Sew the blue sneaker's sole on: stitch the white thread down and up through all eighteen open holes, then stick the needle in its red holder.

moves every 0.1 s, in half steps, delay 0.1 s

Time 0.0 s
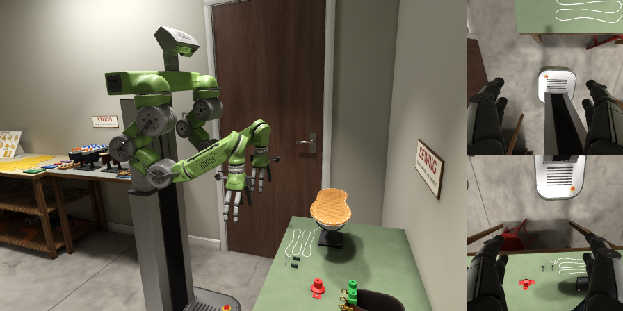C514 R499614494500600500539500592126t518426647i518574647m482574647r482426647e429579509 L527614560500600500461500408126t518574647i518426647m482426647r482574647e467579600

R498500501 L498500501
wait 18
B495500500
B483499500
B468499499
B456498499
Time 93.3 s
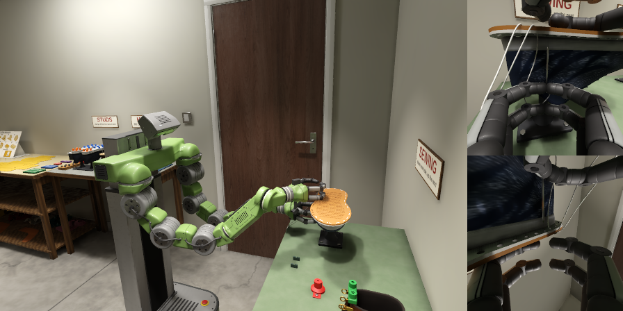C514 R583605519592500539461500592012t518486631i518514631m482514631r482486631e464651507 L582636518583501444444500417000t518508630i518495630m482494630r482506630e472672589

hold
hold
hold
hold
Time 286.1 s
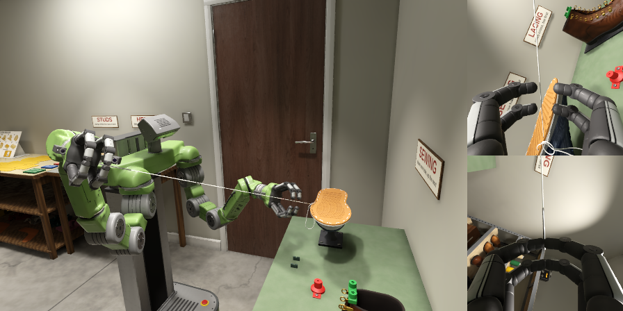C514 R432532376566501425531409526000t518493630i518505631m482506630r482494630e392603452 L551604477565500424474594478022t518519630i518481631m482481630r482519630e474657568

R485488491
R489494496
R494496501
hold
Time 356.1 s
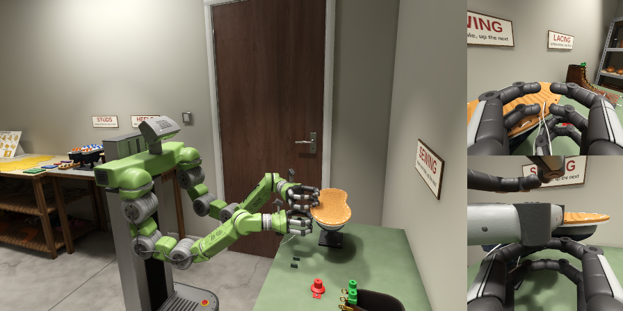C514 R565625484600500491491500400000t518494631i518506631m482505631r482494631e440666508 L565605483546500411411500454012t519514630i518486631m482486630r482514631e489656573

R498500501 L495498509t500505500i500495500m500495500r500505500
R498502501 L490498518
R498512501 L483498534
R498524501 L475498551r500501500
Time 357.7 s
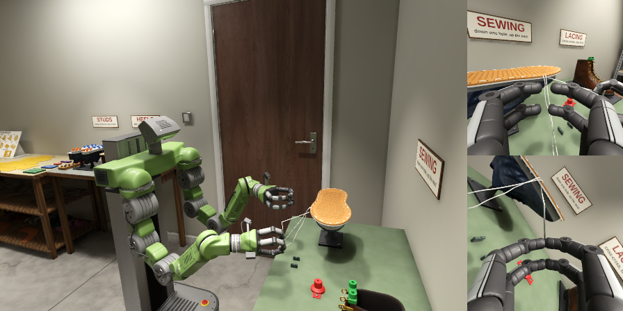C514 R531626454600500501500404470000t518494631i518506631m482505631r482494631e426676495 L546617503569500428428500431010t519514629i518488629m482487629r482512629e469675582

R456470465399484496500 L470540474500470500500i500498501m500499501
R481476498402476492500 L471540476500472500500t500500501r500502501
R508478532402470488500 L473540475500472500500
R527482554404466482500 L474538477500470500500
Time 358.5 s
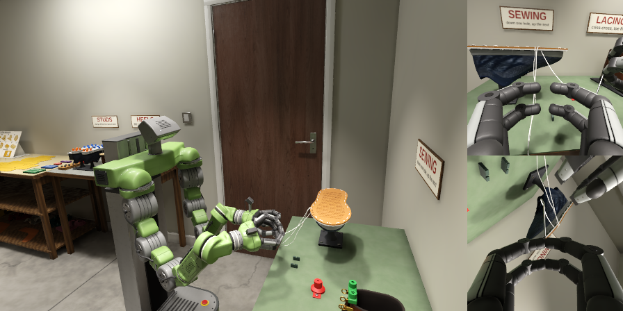C514 R535618469590499544461452578000t518494631i518506631m482505631r482494631e437669482 L536633492592500460460500408012t519514630i518486630m482486630r482514630e454680572

R529486555429468460500 L486518456500486500500
R523488545447476465500 L491508451500492500500
R513492529468486477500 L494502459
R505496515484492490500 L496500471
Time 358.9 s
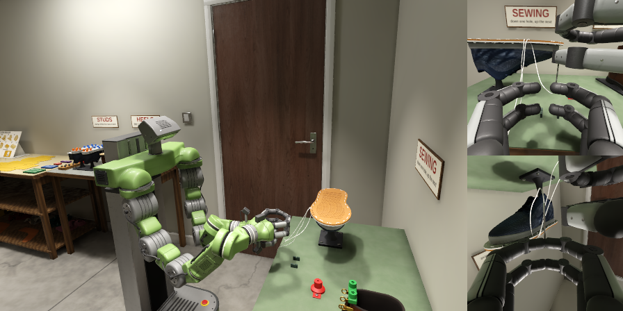C514 R540616478580500560440498580000t518494631i518506631m482505631r482494631e444665480 L534636481594500467467500406012t519514630i518486630m482486630r482514630e453677564

L498498486
R499498503
hold
hold
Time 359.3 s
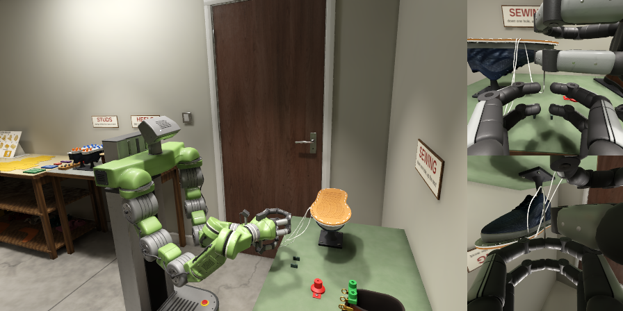C514 R540616479579500561439500579000t518494631i518506631m482505631r482494631e445664480 L534636480594500467467500406012t519514630i518486630m482486630r482514630e453676563

hold
hold
R499498503 L500498504
R500498504
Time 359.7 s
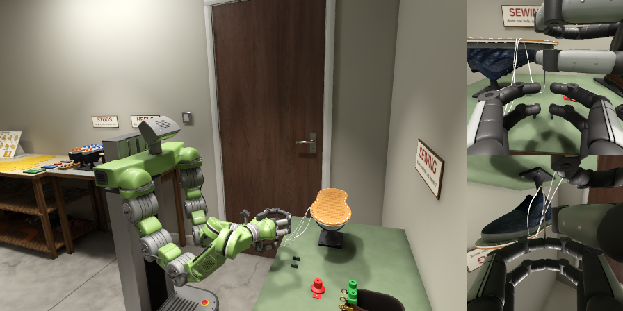C514 R540616479579500561439500579000t518494631i518506631m482505631r482494631e445664480 L534636480594500466466500406012t519514630i518486630m482486630r482514630e453676563

L500498504
hold
hold
hold
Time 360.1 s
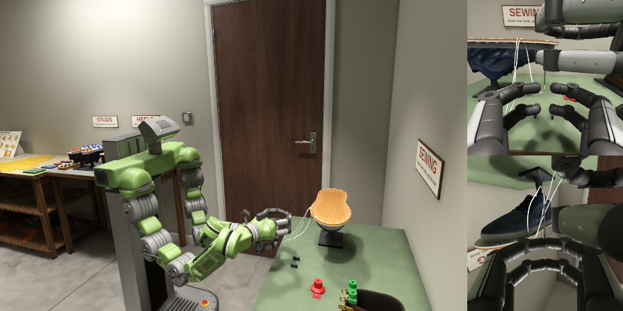C514 R540616479579500561439500579000t518494631i518506631m482505631r482494631e445664480 L534636480594500466466500406012t519514630i518486630m482486630r482514630e453676563

hold
L509498500
L517498499502500499500
L526500495504500500500
L530500493
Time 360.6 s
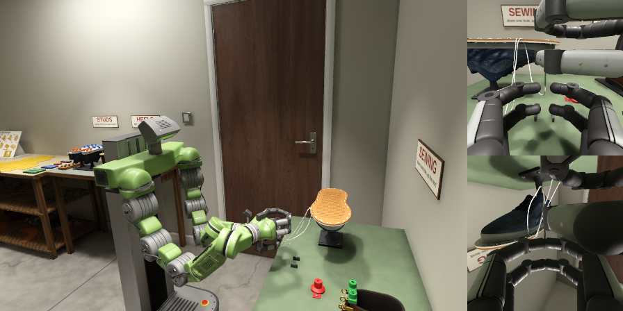C514 R540616479579500561439500579000t518494631i518506631m482505631r482494631e445664480 L537636479594500467467502406012t519514630i518486630m482486630r482514630e455675562

L524498495
L514498498500500500500
hold
hold
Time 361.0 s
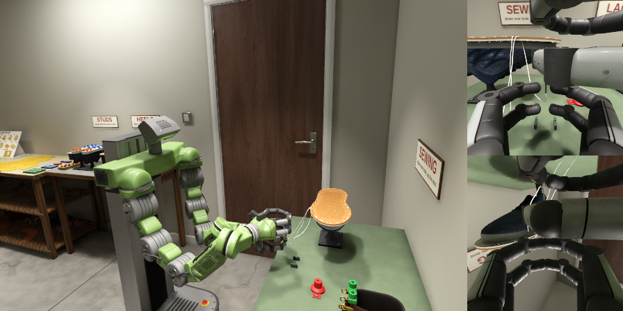C514 R540616479579500561439500579000t518494631i518506631m482505631r482494631e445664480 L541636478594501467467502406012t519514630i518486630m482486630r482514630e457674561

L499498503t500497500i500502500m500502500r500498500
Lt500495500i500505500m500504500r500496500
Lt500495500m500504500r500496500
Lt500496500i500505500m500504500r500495500
Lt500497500i500505500m500504500r500495500
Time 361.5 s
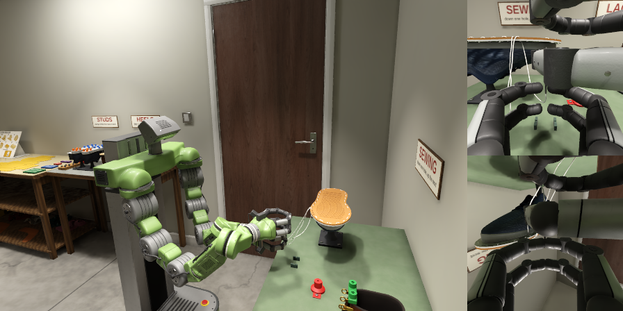C514 R540616479579500561439500579000t518494631i518506631m482505631r482494631e445664480 L541636478594501467467502406002t519509630i518491630m482490630r482510630e457674561

Lt500497500i500505500m500504500r500495500
Lt500501500i500500501m500505500r500496500
L497498503t500499499i500502498m500502499r500498499
Lt500497497i500505496m500504497r500496497
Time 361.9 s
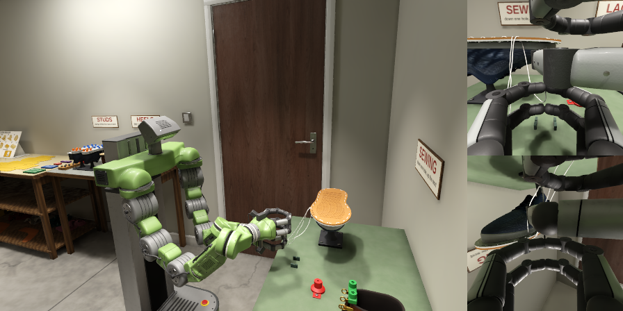C514 R540616479579500561439500579000t518494631i518506631m482505631r482494631e445664480 L541636478594501467467502406000t519508631i518493631m482493631r482506631e457674561

L497498503
Rt500503498i500495497m500495497r500505497 L497498503t500497498i500505498m500504497r500495497
Rt500501499i500498499m500498499r500502499 L497498503
Rt500499500i500501500m500501500r500499500 Lm500504498r500496498
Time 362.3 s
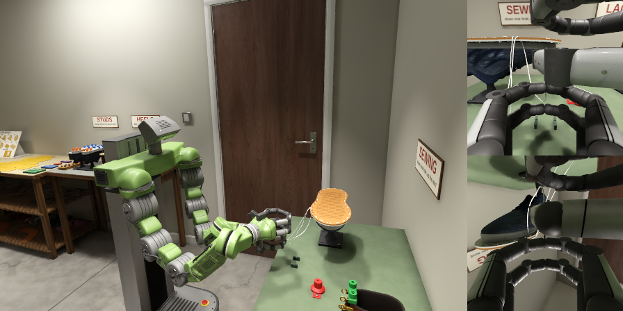C514 R540616479579500561439500579000t518494631i518506631m482506631r482494631e445664480 L541636478594501467467502406000t519507630i518494630m482494630r482506630e457674561

Rt500498500i500502500m500501500r500499500
Rt500498500i500503500m500502500r500498500
Rt500497500i500503500m500502500r500498500
Rt500493500i500507500m500507499r500493499
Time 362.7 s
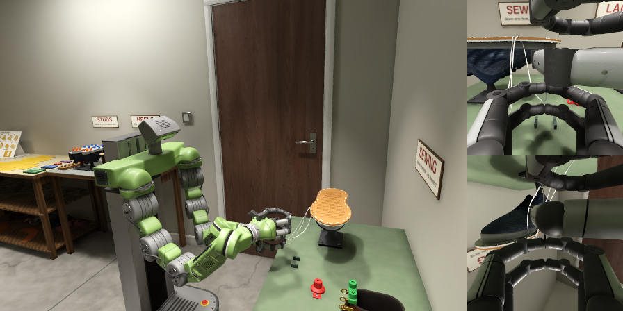C514 R540616479579500561439500579001t518492631i518509631m482508632r482492631e445664480 L541636478594501467467502406000t519507630i518494630m482494630r482506630e457674561

Rt500494500i500505499r500494499
hold
hold
hold
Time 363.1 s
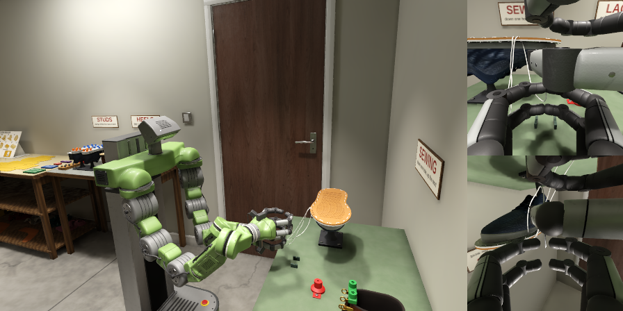C514 R540616479579500561439500579012t518486631i518514630m482514631r482486630e445664480 L541636478594501467467502406000t519507630i518494630m482494630r482506630e457674561

R492496497
R490492492 L504498500
R502478486 L521498493
R523460483 L541498488498500501500
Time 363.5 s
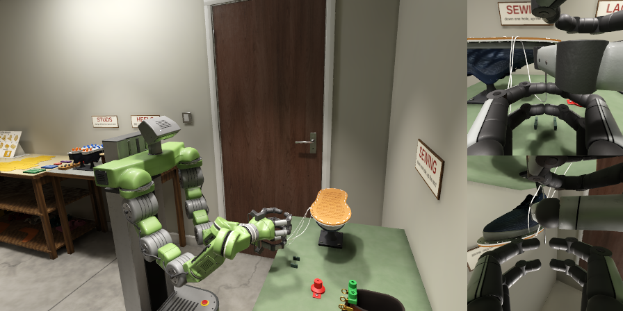C514 R539614477579500561439500579012t518486631i518514630m482514631r482486630e445662478 L543636477594501467467502406000t519507630i518494630m482494630r482506630e458673560

R550448488 L561498485
R571446501 L573496486496500500500
R577464515 L571496501
R572484527 L561496518
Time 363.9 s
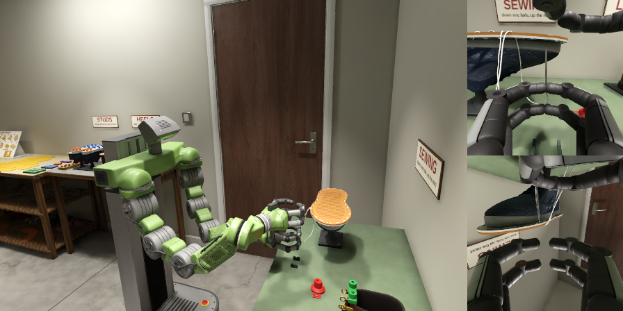C514 R555604476579500562438499579012t518486631i518514630m482514631r482486630e454649476 L559636475594500467467500406000t519507630i518494630m482494630r482506630e465668557

R561496532 L544498528
R547502531 L529496531
R530504522 L515498524
R515502513 L506498513
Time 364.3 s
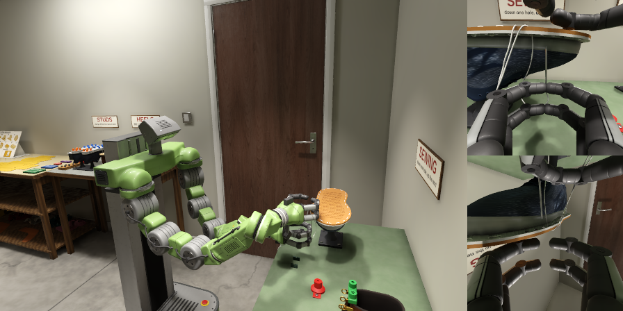C514 R564605481579500562438500579012t518486631i518514630m482514631r482486630e460646479 L564635480594500467467500406000t519507630i518494630m482494630r482506630e468668560

R505502506
R502500504
hold
hold
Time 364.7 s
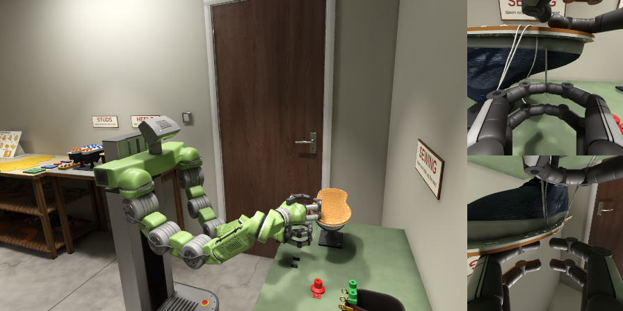C514 R565605482579500561439500579012t518486631i518514630m482514631r482486630e460646480 L565635480594500467467500406000t519507630i518494630m482494630r482506630e468669560

hold
hold
hold
hold
